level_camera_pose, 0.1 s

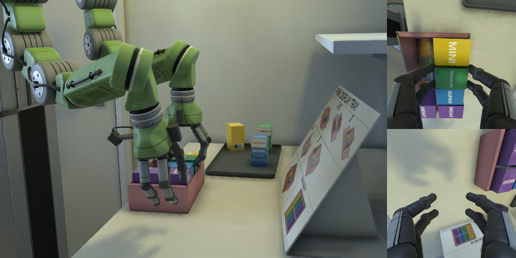R -55 298 838, 21 95 23, 21 -27 94, 56, tips 19 -36 146, 18 36 147, -18 37 147, -18 -36 146. L -30 313 1094, 0 100 0, 98 0 -20, 57, tips 18 36 146, 18 -37 146, -18 -36 146, -18 36 146. Base. Camera 405, -1 21 98, 100 2 0
R486575459521595523521473594056t500500500i500500500m500500500r500500500 L493578523500600500598500480057t500500500i500500500m500500500r500500500 B500500500

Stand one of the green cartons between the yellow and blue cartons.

Rt500499500 L493579523500600500598500480043t500501500i500501500m500501500r500499500
